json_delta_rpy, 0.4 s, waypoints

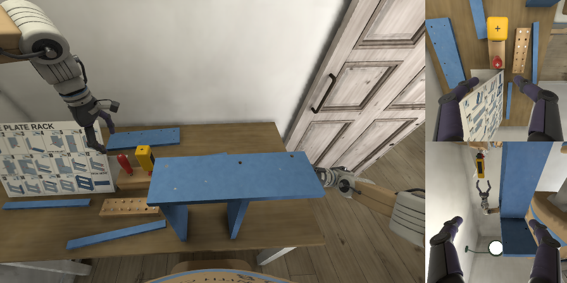R 374 -234 203, -3 96 28, -100 -3 0, 123, tips 0 -70 146, 0 69 146. L 469 312 276, 0 0 -100, -100 -5 0, 64, tips 0 41 146, 0 -40 147. Base. Camera 96 -3 675, 66 -2 -75, -4 -100 0

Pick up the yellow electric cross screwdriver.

{"right": {"position": {"x": -0.5, "y": 0.0, "z": 0.0}, "rotation": {"roll": 0.0, "pitch": -0.1, "yaw": 0.0}, "thumb": {"thumb_x": 0.0, "thumb_y": -0.8, "thumb_z": -0.1}, "index": {"index_x": 0.0, "index_y": 0.1, "index_z": -0.1}}, "left": {"position": {"x": -0.4, "y": -90.4, "z": -28.7}, "rotation": {"roll": 0.1, "pitch": 0.1, "yaw": 0.4}, "thumb": {"thumb_x": 0.0, "thumb_y": -0.1, "thumb_z": 0.0}, "index": {"index_x": 0.0, "index_y": 0.1, "index_z": 0.0}}, "base": {"forward": -0.3, "left": 0.3, "turn_left": 0.0}}
